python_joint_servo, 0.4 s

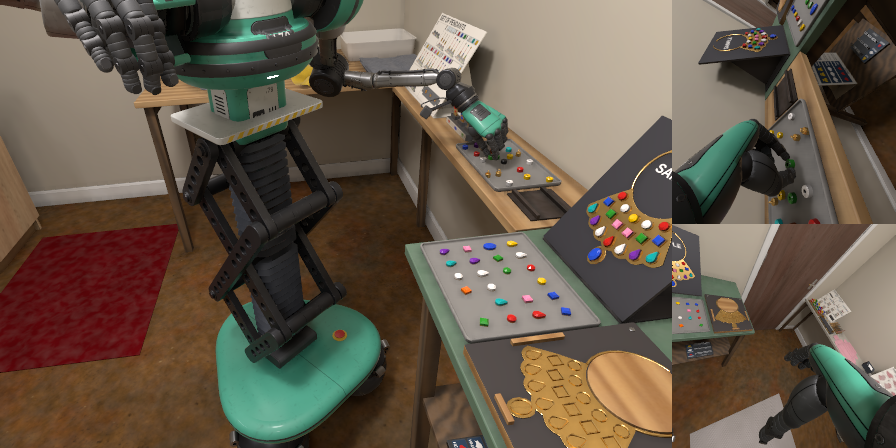R joints 63 114 -31 127 105 -73 24, 342 -377 1241, 0 0 -100, 100 0 0, 96, tips 15 -12 123, 21 106 124, 4 106 125, -13 107 122, -28 104 102. L joints -30 19 33 118 42 -51 -50, 335 473 844, 19 38 -90, -93 35 -4, 4, tips 15 -32 124, 16 -60 126, 6 -44 69, -10 -41 62, -21 -40 56. Torso joints 332. Base. Camera 780 -553 1334, -59 59 -55, 73 69 -4
right.servo_j([1.099, 1.993, -0.540, 2.222, 1.833, -1.269, 0.415])
right.gripper.move(0.096)
right.move_thumb(0.015, -0.012, 0.123)
right.move_index(0.021, 0.106, 0.124)
right.move_middle(0.004, 0.106, 0.125)
right.move_ring(-0.013, 0.107, 0.122)
right.move_little(-0.028, 0.104, 0.102)
left.servo_j([-0.524, 0.333, 0.581, 2.055, 0.728, -0.890, -0.868])
left.gripper.move(0.004)
left.move_thumb(0.015, -0.032, 0.124)
left.move_index(0.016, -0.060, 0.126)
left.move_middle(0.006, -0.044, 0.069)
left.move_ring(-0.010, -0.041, 0.062)
left.move_little(-0.021, -0.040, 0.056)
torso.move(0.332)
base.move(0.000, 0.000, 0.000)

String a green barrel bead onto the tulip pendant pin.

left.servo_j([-0.647, 0.392, 0.745, 2.075, 0.954, -0.919, -0.975])
left.gripper.move(0.000)
left.move_thumb(0.015, -0.037, 0.124)
left.move_index(0.016, -0.057, 0.126)
left.move_middle(0.006, -0.043, 0.069)
left.move_ring(-0.010, -0.041, 0.061)
